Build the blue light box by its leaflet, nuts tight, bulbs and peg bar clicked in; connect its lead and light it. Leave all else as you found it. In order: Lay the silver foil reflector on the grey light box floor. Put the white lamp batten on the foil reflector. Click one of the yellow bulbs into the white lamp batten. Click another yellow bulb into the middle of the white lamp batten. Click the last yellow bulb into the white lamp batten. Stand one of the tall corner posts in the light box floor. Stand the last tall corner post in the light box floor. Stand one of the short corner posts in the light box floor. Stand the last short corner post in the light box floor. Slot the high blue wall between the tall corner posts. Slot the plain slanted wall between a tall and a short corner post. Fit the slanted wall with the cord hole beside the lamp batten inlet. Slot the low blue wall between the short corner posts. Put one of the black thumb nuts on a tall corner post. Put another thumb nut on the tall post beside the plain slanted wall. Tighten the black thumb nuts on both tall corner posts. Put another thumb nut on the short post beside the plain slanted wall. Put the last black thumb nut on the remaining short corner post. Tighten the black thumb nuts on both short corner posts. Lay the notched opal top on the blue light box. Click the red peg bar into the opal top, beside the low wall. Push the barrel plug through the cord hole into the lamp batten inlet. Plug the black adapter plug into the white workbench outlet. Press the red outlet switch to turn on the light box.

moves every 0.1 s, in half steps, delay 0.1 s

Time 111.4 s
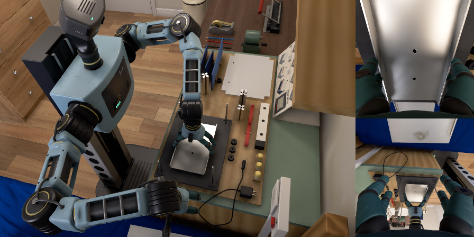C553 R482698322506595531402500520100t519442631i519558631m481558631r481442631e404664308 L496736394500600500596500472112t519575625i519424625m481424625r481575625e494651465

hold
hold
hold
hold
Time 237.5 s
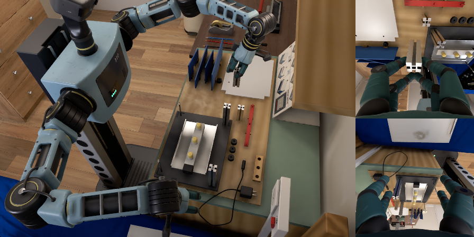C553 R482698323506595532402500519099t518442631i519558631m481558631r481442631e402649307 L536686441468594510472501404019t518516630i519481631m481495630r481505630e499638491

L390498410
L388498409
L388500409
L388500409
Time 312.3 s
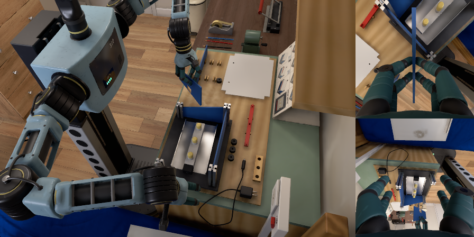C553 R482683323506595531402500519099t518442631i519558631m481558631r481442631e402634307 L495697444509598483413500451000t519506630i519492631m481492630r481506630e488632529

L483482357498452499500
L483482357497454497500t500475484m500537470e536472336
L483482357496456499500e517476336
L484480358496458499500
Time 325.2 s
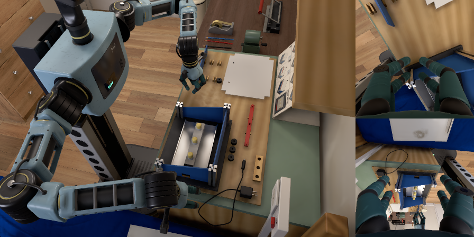C553 R482687323506595532402500519099t518442631i519558631m481558631r481442631e402639307 L499712453504600503577499436016t519516631i519484631m481483631r481516631e492658525

L516500642496452505500
L516500642497458503500
L515502634497464503500
R499500502 L513516611499470502500
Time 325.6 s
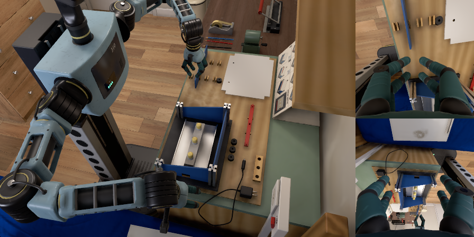C553 R482687323506595532402500519099t518442631i519558631m481558631r481442631e402639307 L502712476501600501591500459016t519516631i519484631m481483631r481516631e474654544

L507532583499476502500
L504540549
L501540524
L499528507
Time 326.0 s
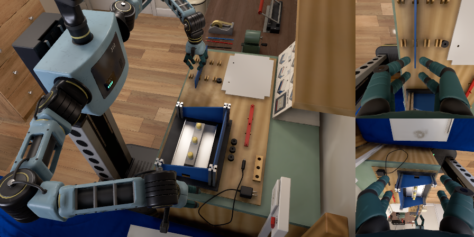C553 R482687323506595532402500519099t518442631i519558631m481558631r481442631e402639307 L503717489500600500596500471016t519516631i519484631m481483631r481516631e461650552

hold
L497506500
hold
hold
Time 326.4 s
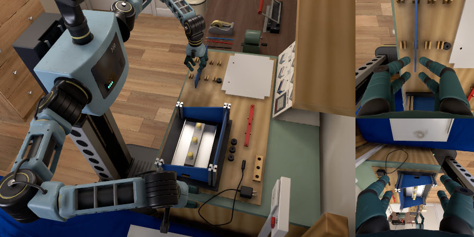C553 R482688323506595532402500519099t518442631i519558631m481558631r481442631e402639307 L504720490500600500596500471016t519516631i519484631m481483631r481516631e461651552

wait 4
L498500499
hold
hold
hold
L505506522
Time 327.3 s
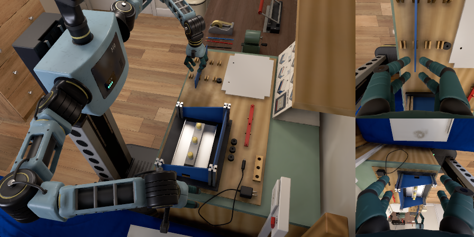C553 R482688323506595532402500519099t518442631i519558631m481558631r481442631e402639307 L504720490500600500596500471016t519516631i519484631m481483631r481516631e461651552

L512512546
L520518570
L524522581
L526526588
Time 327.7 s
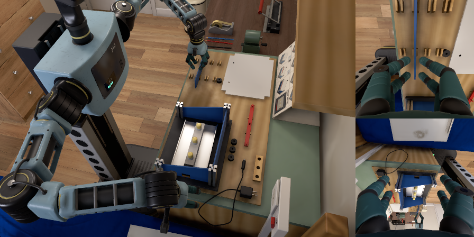C553 R482687323506595532402500519099t518442631i519558631m481558631r481442631e402639307 L507723499500600500596500471016t519516631i519484631m481483631r481516631e457649554

L524530584
L518540566
L512548546
L505548522
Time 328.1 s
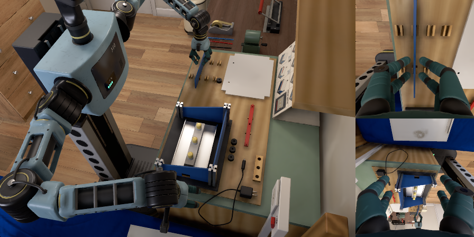C553 R482687323506595532402500519099t518442631i519558631m481558631r481442631e402639307 L510728510499600499596500471016t519516631i519484631m481483631r481516631e453648555

L502540510
L499526502
hold
hold
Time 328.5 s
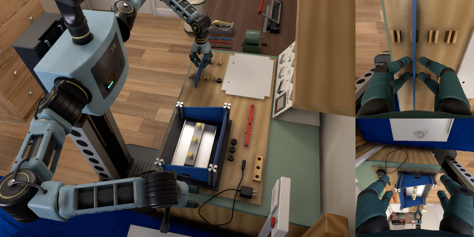C553 R482688323506595532402500519099t518442631i519558631m481558631r481442631e402639307 L511735511499600500596500471016t519516631i519484631m481483631r481516631e455649554

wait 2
Lt500496501i500505500m500506500r500496501
hold
Lt500495500i500505500m500506500r500495500
Lt500494500i500505500m500506500r500494500
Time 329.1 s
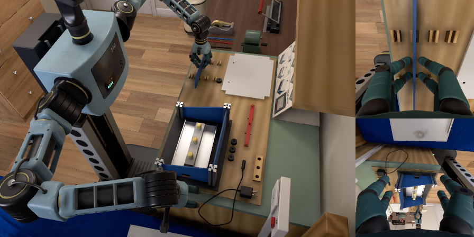C553 R482688323506595532402500519099t518442631i519558631m481558631r481442631e402639307 L511735511500600500596500471010t519513632i519487631m481487632r481514631e455649554

Lt500494500i500505500m500506500r500494500
Lt500494500i500505500m500506500r500494500
Lt500494497i500508496m500509495r500492496
L499500502t500484491i500524486m500525485r500477486
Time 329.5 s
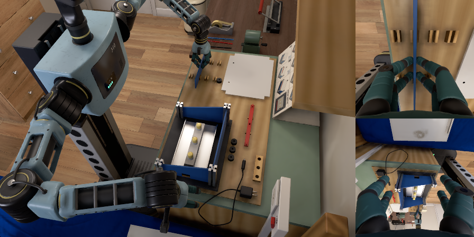C553 R482687323506595532402500519099t518442631i519558631m481558631r481442631e402639307 L511735511500600500596500471002t519509632i519491632m481491633r481509632e455649554

Lt500476484i500536473m500537472r500465474
Lt500473482i500539469m500539468r500462470
hold
Lt500475483i500538470
L499494502
L499468502
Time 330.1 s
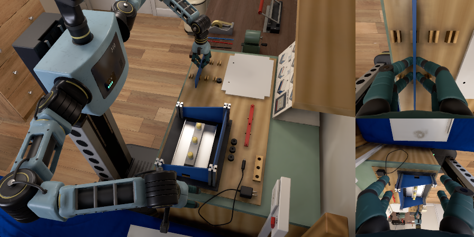C553 R482687323506595532402500519099t518442631i519558631m481558631r481442631e402639307 L511735512500600500596500471000t519507630i519492631m481493631r481507631e455649554

L497438500
L498404499
L497382495
L491372482
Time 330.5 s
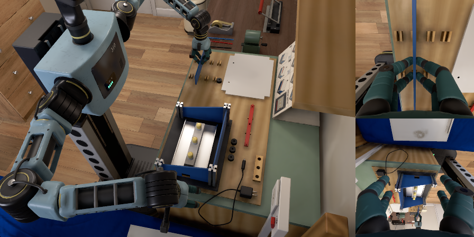C553 R482687323506595532402500519099t518442631i519558631m481558631r481442631e402639307 L511727512500600500596500471000t519507630i519492631m481493631r481507631e452647555

L483378463500500500500e495500503
L473402432
L463432406
L457462385
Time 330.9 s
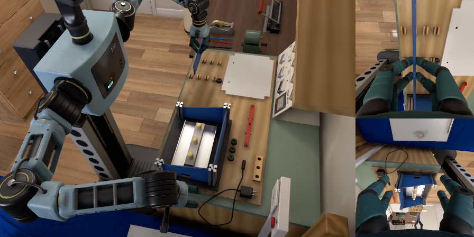C553 R482687323506595532402500519099t518442631i519558631m481558631r481442631e402639307 L508706504501600500596499472000t519507630i519492631m481493631r481507631e452647555

L455482375
L453494371
L451498370
L451500370
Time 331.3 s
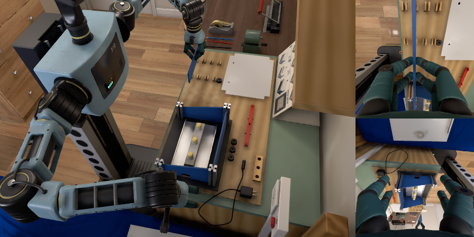C553 R482688323506595531402500519099t518442631i519558631m481558631r481442631e402639307 L502702487501600501596499472000t519507630i519492631m481493631r481507631e462649552

L451500370e611526420
L451500370e611520405
L452500368
L451500370
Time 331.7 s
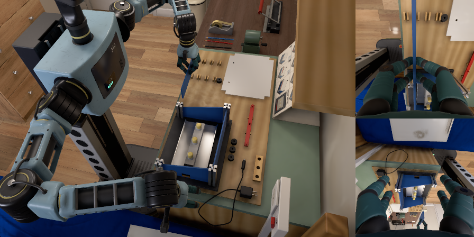C553 R482687323506595531402500519099t518442631i519558631m481558631r481442631e402639307 L495702465500600501596500472000t519507630i519492631m481493631r481507631e480653540

L451500370
L451498370
L451498370
L451498370
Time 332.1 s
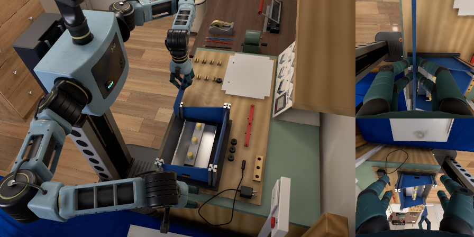C553 R482688323506595531402500519099t518442631i519558631m481558631r481442631e402639307 L487702444500600501596500472000t519507630i519492631m481493631r481507631e495656519

L451500370
L452500373
L453500377
L458500391
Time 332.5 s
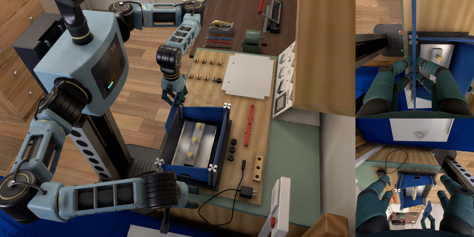C553 R482688323506595531402500519099t518442631i519558631m481558631r481442631e402639307 L480702422500600501596500472000t519507630i519492631m481493631r481507631e502658494

L465502407t500476485i500538469m500539468
L477510437
L485520465
L493520487
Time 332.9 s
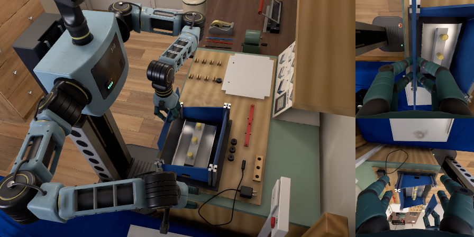C553 R482688322506595532402500519099t518442631i519558631m481558631r481442631e402639307 L474703405500600501596500471000t519507630i519492631m481493631r481507631e501658476

hold
hold
hold
L499500502
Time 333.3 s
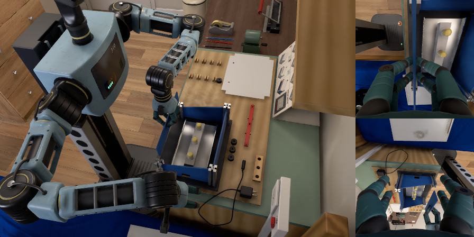C553 R482688323506595532402500519099t518442631i519558631m481558631r481442631e402639307 L473706403500600500596500471000t519507630i519492631m481493631r481507631e500659474

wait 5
L499498504
hold
hold
hold
L500508510502500501500
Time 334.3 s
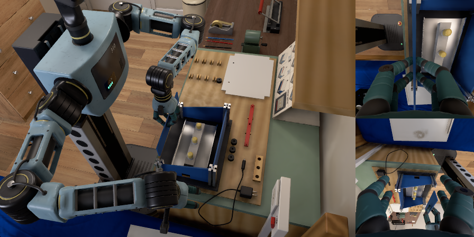C553 R482688323506595532402500519099t518442631i519558631m481558631r481442631e402639307 L473706403500600500596500471000t519507630i519492631m481493631r481507631e500659474

L502518517500502503500
L502524517
L501522514502502501500
L499514507
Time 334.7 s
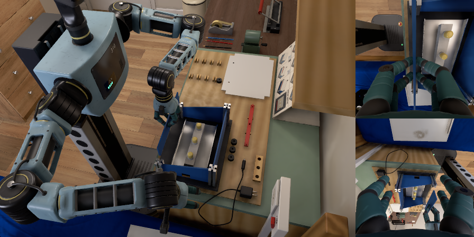C553 R482688322506595532402500519099t518442631i519558631m481558631r481442631e402639307 L473708405499600500596501471000t519507630i519492631m481493631r481507631e500660476

hold
hold
hold
hold
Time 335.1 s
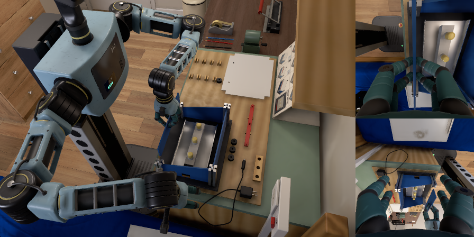C553 R482688322506595532402500519099t518442631i519558631m481558631r481442631e402639307 L473710406499600502596501470000t519507630i519493631m481493631r481507631e500661476

L499502502
L499506502497500500500
L499510502
L500512503
L499514502
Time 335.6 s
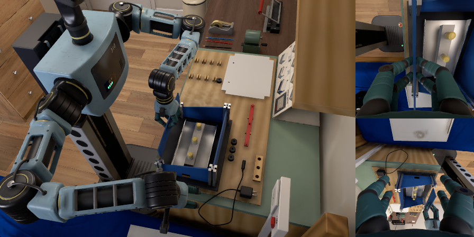C553 R482688323506595532402500519099t518442631i519558631m481558631r481442631e402639307 L473711405499600501596501471000t519507630i519493630m481493631r481507631e500661476

L497514500
L498514499496500502500
L499514502493500502500
L500514503492500504500
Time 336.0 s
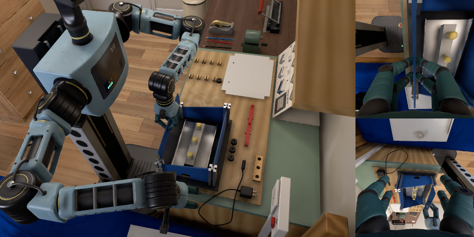C553 R482688322506595532402500519099t518442631i519558631m481558631r481442631e402639307 L473713405499600502596502471000t519507630i519493630m481493631r481507631e500662476

L499516504490500502500t500477486r500462469
L499496502500500500500
hold
L500492503
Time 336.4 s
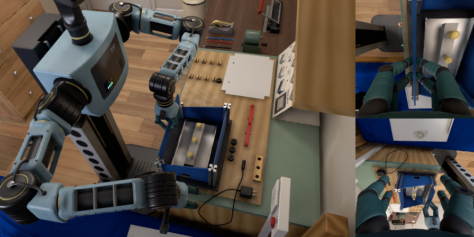C553 R482688322506595532402500519099t518442631i519558631m481558631r481442631e402639307 L473713405499600502596502470000t519507630i519493630m481493631r481507631e500663476

hold
hold
hold
L500488503497500500500
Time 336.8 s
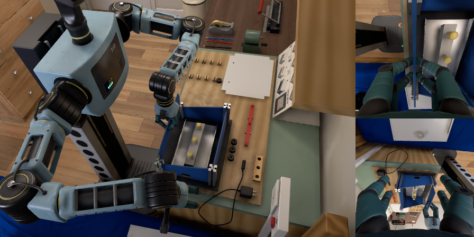C553 R482688323506595532402500519099t518442631i519558631m481558631r481442631e402639307 L473713405499600502596502471000t519507630i519493630m481493631r481507631e500662476

L503478505
L503478505497500500500
hold
hold
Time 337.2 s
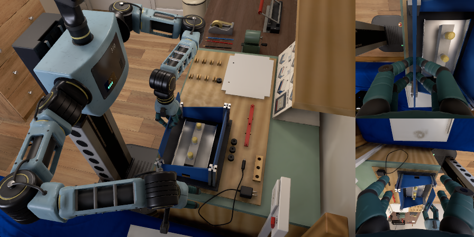C553 R482688323506595532402500519099t518442631i519558631m481558631r481442631e402639307 L474710405499600501596502471000t519507630i519493630m481493631r481507631e500661477

L497498503
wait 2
L499502502
L499506502
L499508502
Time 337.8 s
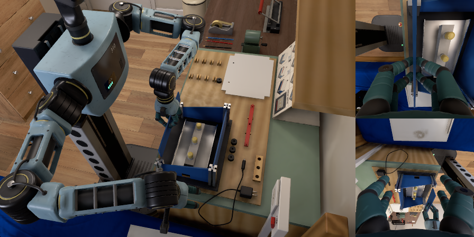C553 R482688323506595532402500519099t518442631i519558631m481558631r481442631e402639307 L474710405499600501596502471000t519507630i519493630m481493631r481507631e500661477

L497510503
L499510502
L498510499
L497510497t500477487i500537471m500539467r500462468
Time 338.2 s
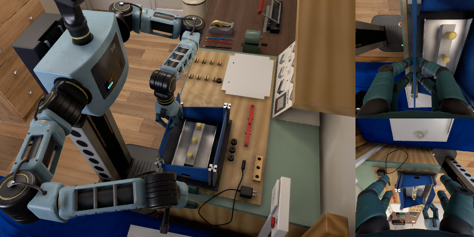C553 R482688323506595532402500519099t518442631i519558631m481558631r481442631e402639307 L474712405499600501596502471000t519507630i519493630m481493631r481507631e500662477

L497512500497500500500
L499512502494500501500
L499514504493500502500
L499514504
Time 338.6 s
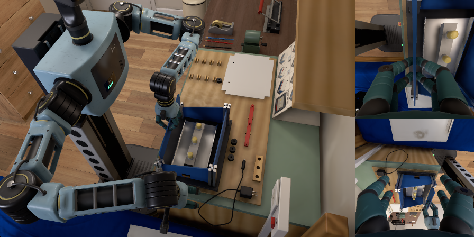C553 R482688322506595532402500519099t518442631i519558631m481558631r481442631e402639307 L474714405499600500596501471000t519507630i519493630m481493631r481507631e500663476

L500498503500500500500
L500496503497500500500
hold
hold
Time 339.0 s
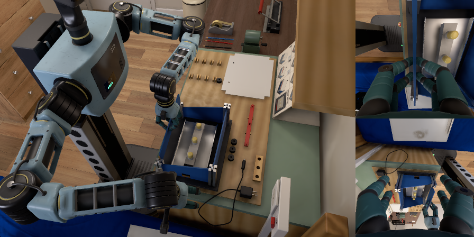C553 R482688322506595532402500519099t518442631i519558631m481558631r481442631e402639307 L474714405499600501596501471000t519507630i519493630m481493631r481507631e500663476

hold
hold
L497498503
L499490504496502502500
L499482504
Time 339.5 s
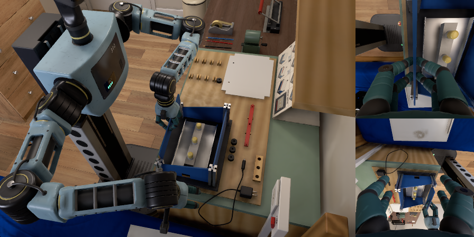C553 R482688323506595532402500519099t518442631i519558631m481558631r481442631e402639307 L474713405499600500596501471000t519507630i519493630m481493631r481507631e500663477

L499478504
L500480503500500500500
L499486502500500500500
hold
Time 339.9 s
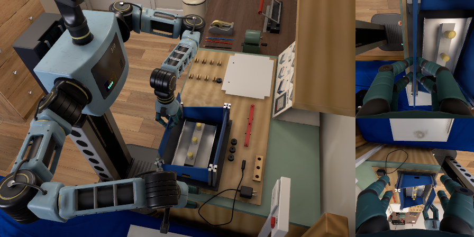C553 R482688323506595532402500519099t518442631i519558631m481558631r481442631e402639307 L474710405498600499595502470000t519507630i519493630m481493631r481507631e500662477

hold
hold
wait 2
L497504503501500498500
L499508502
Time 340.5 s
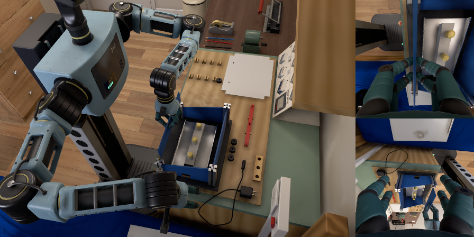C553 R482688323506595532402500519099t518442631i519558631m481558631r481442631e402639307 L474710405498600499595502470000t519507630i519493630m481493631r481507631e500661477

L499512502503500500500
L499512502
L498510499
L498510499
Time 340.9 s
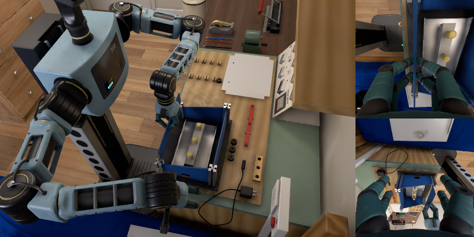C553 R482688323506595532402500519099t518442631i519558631m481558631r481442631e402639307 L474712405498600501595502470000t519507630i519493630m481493631r481507631e500662476

L497510500497500500500
L497512503494500501500
L499512504t500477488i500536472m500539466r500462467
L499512504
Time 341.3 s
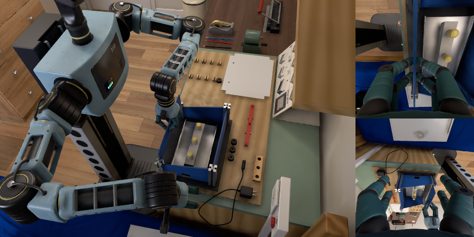C553 R482688323506595532402500519099t518442631i519558631m481558631r481442631e402639307 L474714404498600499595502470000t519507630i519493630m481493631r481507631e500663477

L499512504497500500500
L499510504
hold
hold
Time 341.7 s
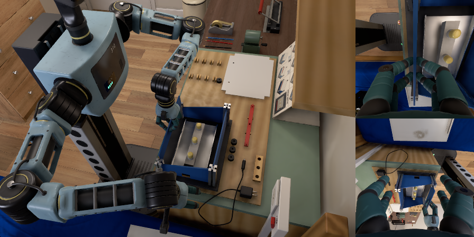C553 R482688322506595532402500519099t518442631i519558631m481558631r481442631e402639307 L474715405498600499595502470000t519507630i519493630m481493631r481507631e500664478

L500498503500500500500
L500498503497500500500
hold
hold
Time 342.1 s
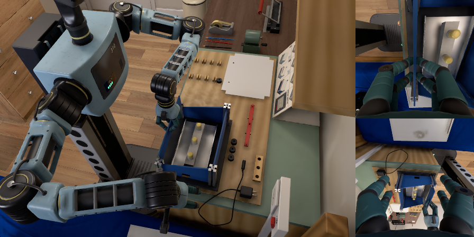C553 R482688323506595532402500519099t518442631i519558631m481558631r481442631e402639307 L474715405498600499595501470000t519507630i519493630m481493631r481507631e500663477

hold
hold
L497522503
L497544503496498502500
L497562503
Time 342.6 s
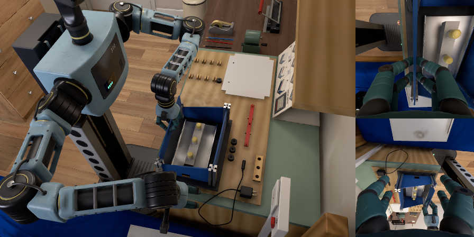C553 R482688322506595532402500519099t518442631i519558631m481558631r481442631e402639307 L474718404498600499595501470000t519507630i519493630m481493631r481507631e500665477

L499568504
L499562504
L497556503t500473482i500536472m500538469r500463470
L499556504
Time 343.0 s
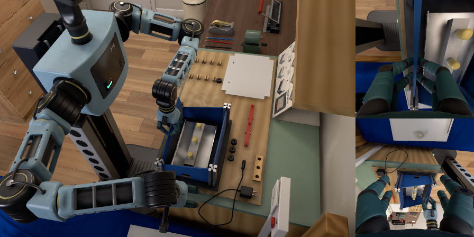C553 R481687323506595531402500519099t518442631i519558631m481558631r481442631e402639307 L473723404498600497596501471000t518508631i519494629m481494630r481507630e499667478

L500544503
hold
hold
hold
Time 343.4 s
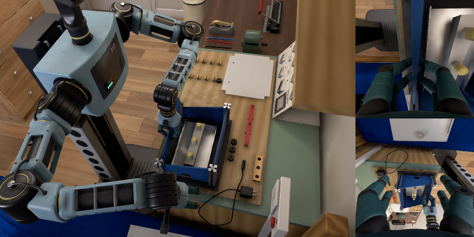C553 R482688322506595532402500519099t518442631i519558631m481558631r481442631e402639307 L474729404498600497595502470000t518507630i519494630m481493630r481507630e499670479

hold
hold
L500500503
L499498504t500475484m500537470r500465472
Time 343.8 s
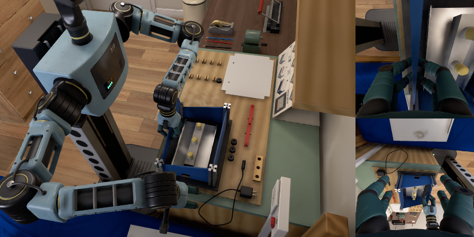C553 R482688322506595532402500519099t518442631i519558631m481558631r481442631e402639307 L473729404498600497595501470000t518506629i519494629m481494630r481506629e499670479

hold
L499500504
hold
hold
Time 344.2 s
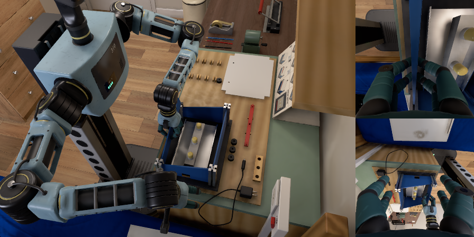C553 R482688323506595532402500519099t518442631i519558631m481558631r481442631e402639307 L474728404497600497596502470000t518507629i519494630m481493630r481506629e499670479

L499502504
L499506504
L499510504
L499514504
L499518504
L499522504
